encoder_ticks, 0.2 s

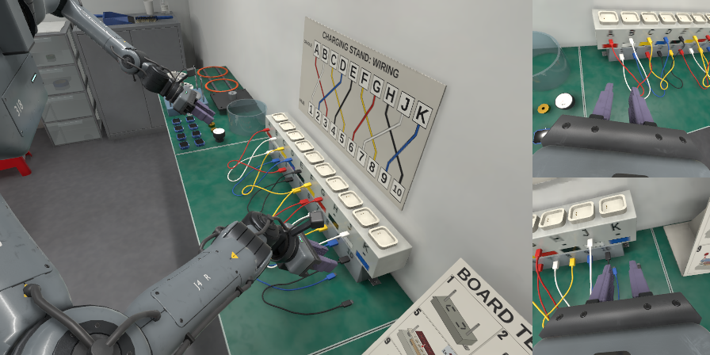R joints 48 59 -84 105 -5 -45 -90, 572 -283 139, 76 1 -65, 1 -100 0, 30. L joints 78 86 -121 121 2 -20 -102, 464 351 186, 72 -25 -64, -33 -94 0, 30. Torso joints 523. Base. Camera 294 -663 713, 27 74 -61, 94 -34 1
2594,2721,1090,3244,1995,1531,1023,30,2938,3028,667,3424,2071,1826,888,30,523,0,0,2048

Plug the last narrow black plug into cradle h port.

2559,2744,1058,3218,2083,1581,979,30,2938,3028,667,3424,2071,1825,888,30,523,0,0,2048
